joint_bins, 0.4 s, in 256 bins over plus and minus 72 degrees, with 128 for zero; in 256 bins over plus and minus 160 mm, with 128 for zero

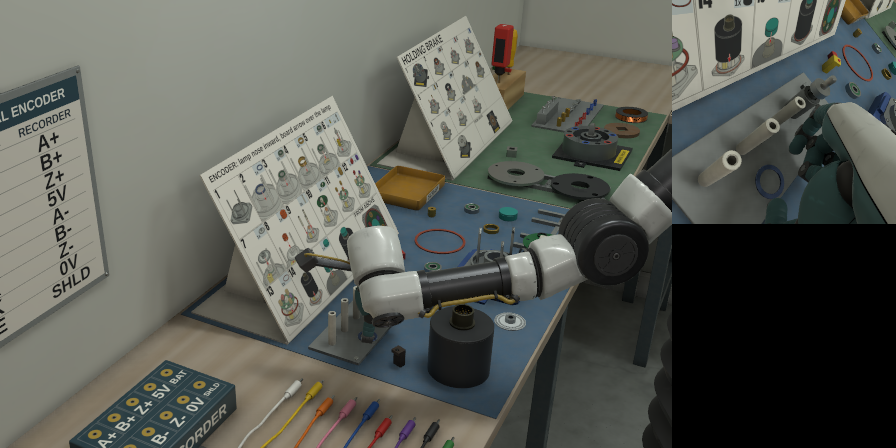R joints 37 -6 45 -41 -92 106, 536 -278 21, 0 0 -100, -17 -99 0, 27, tips 16 18 106, 16 77 107, 6 44 74, -10 40 66, -22 39 60. Torso joints 453. Base. Camera 622 848 797, -2 -89 -46, -100 3 0

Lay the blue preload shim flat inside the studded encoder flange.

129 128 119 128 134 133 73 128 128 128 128 128 128 128 128 128 128 128 128 128 128 128 128 128 128 128
